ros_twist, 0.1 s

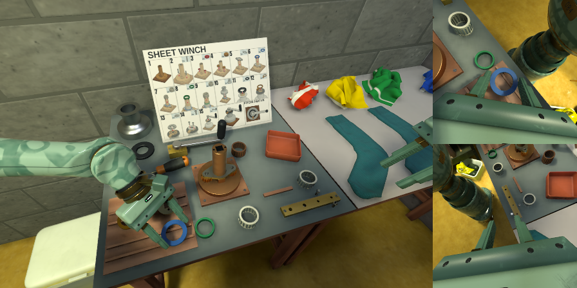R 466 -332 955, -10 57 -82, 99 17 -1, 41. L 354 124 826, -27 -54 -80, -89 46 0, 58. Base. Head 6 46. Camera 180 8 1296, 70 7 -72, 10 -100 0

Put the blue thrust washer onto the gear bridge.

right_twist: {linear: {x: 0.000, y: 0.000, z: 0.000}, angular: {x: 0.00, y: 0.00, z: 0.00}}
right_gripper: {position: 0.041}
left_twist: {linear: {x: 0.108, y: -0.055, z: 0.157}, angular: {x: 0.01, y: 0.00, z: 0.49}}
left_gripper: {position: 0.048}
cmd_vel: {linear: {x: 0.000, y: 0.000}, angular: {z: 0.00}}
head: {pan: 0.00, tilt: 0.00}
